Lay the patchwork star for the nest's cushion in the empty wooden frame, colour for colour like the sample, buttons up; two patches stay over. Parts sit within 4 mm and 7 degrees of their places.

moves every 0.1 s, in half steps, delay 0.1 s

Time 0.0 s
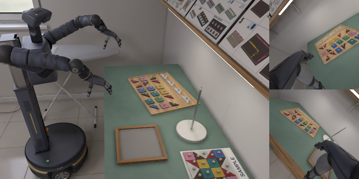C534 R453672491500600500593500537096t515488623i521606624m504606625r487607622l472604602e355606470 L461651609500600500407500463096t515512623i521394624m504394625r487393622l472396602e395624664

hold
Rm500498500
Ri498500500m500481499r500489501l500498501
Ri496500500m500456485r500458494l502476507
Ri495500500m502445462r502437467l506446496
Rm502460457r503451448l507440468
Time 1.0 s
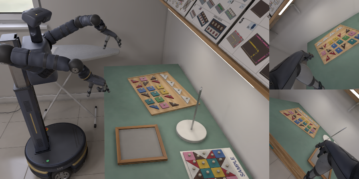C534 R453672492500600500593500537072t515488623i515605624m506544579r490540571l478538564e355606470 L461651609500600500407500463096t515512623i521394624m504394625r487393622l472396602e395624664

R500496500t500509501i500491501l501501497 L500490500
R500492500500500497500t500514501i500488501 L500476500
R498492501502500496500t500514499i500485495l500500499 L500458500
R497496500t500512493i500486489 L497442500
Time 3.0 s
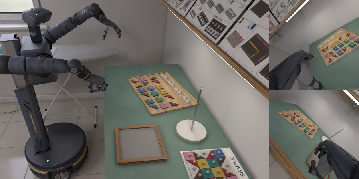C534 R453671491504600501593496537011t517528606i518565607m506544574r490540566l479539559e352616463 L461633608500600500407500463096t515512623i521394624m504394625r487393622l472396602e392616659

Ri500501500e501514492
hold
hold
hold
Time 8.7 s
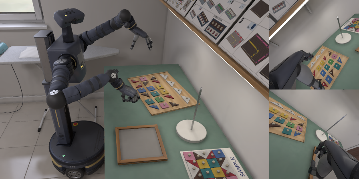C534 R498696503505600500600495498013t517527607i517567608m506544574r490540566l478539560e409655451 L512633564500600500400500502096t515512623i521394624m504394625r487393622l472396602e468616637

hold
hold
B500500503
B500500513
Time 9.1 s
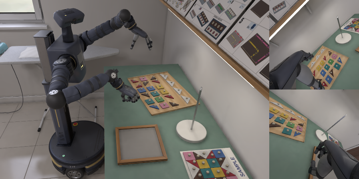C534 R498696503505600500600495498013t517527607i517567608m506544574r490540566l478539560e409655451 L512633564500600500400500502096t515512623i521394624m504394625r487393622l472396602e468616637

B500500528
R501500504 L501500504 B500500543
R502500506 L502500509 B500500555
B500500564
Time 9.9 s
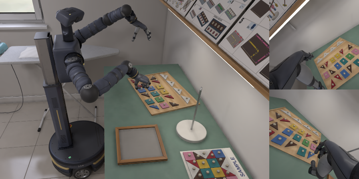C534 R518696543504600501596495528013t517527607i517567608m506544574r490540566l478539560e446655465 L513633606500600500404500471096t515512623i521394624m504394625r487393622l472396602e451616660

B501500565
B500500557
B500500545
R499498496 B500500532
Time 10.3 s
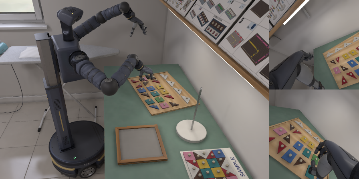C534 R524696570504600502589496546013t517527607i517567608m506544574r490540566l478539560e469655481 L507633631500600500411500454096t515512623i521394624m504394625r487393622l472396602e436616673

R499500496 L499500496 B501500517
L502500496
R500500494 L503500495
R500500497
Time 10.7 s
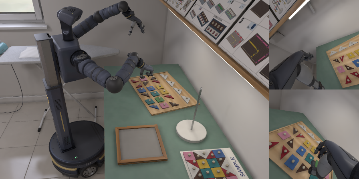C534 R525696577504600502587495549013t517527607i517567608m506544574r490540566l478539560e476655487 L506633637500600500413500450096t515512623i521394624m504394625r487393622l472396602e430616677

hold
hold
hold
hold
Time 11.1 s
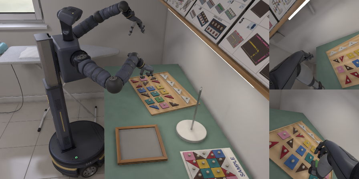C534 R525696576504600502587495549013t517527607i517567608m506544574r490540566l478539560e475655486 L506633636500600500413500450096t515512623i521394624m504394625r487393622l472396602e431616676

hold
hold
L498500501
R502508506500504500500t500497500i500502500
R509522513500512500500 L500500500
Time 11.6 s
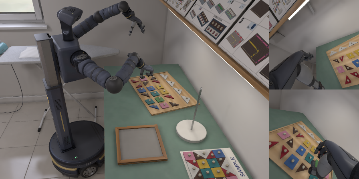C534 R525696576504600502587495549013t517527607i517567608m506544574r490540566l478539560e475655486 L506633636500600500413500450096t515512623i521394624m504394625r487393622l472396602e431616676

R518542524500524500500t500498500
R527562534500534500500
R531572542500540500500
R532574543500542500500
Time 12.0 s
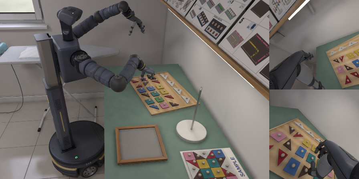C534 R528705581504600502594496535017t517525606i517569608m506544574r490540566l478539560e482656493 L506633636500600500413500450096t515512623i521394624m504394625r487393622l472396602e431616676

R529568539499538498500
R523556533499532498500
R517540522500524500500e527512546
R510528515500516500500e518504532
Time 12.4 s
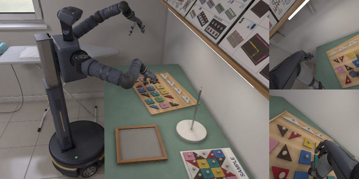C534 R535719589504600500600496508017t517525606i517569608m506544574r490540566l478539560e493661508 L506633636500600500413500450096t515512623i521394624m504394625r487393622l472396602e431616676

R508514509500510497500
hold
hold
hold
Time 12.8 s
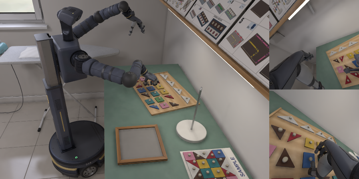C534 R537723591505600500600495499017t517525606i517569608m506544574r490540566l478539560e495662513 L506633636500600500413500450096t515512623i521394624m504394625r487393622l472396602e431616676

R498510501t500505500i500495500
R498520501
R498526501i500495500
R500524500i501495500
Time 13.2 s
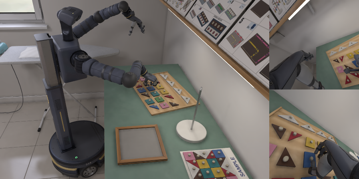C534 R536725592505600500600495499012t517528607i517565608m506544574r490540566l478539560e495663513 L506633636500600500413500450096t515512623i521394624m504394625r487393622l472396602e431616676

R500518500t501501500i501495500
R500510500t501502500i501495500
Rt500503500i500495500
Rt499504500i500495500
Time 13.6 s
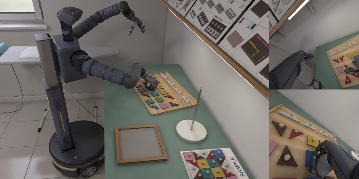C534 R537729592505600500600495499006t518530607i518560608m506544574r490540566l478539560e495665513 L506633636500600500413500450096t515512623i521394624m504394625r487393622l472396602e431616676

Rt500500499i500499499
Rt501501499i501497498m500500499r500500499l500500499
Rt501504497i501495496m500500497r500500497l501500497
R500498500t501506497i501494497
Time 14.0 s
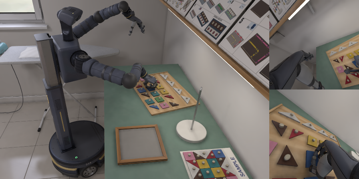C534 R536729592505600500600495499004t518531606i519558608m506544574r490540566l478539560e495665513 L506633636500600500413500450096t515512623i521394624m504394625r487393622l472396602e431616676

R500490500m500500497r500500497l501501497
R499478498t499506498i501493497m500500497r500500497l501500497
R499468496m500500497r500500497l500500498
R499464487m500500497r500500497l500500498
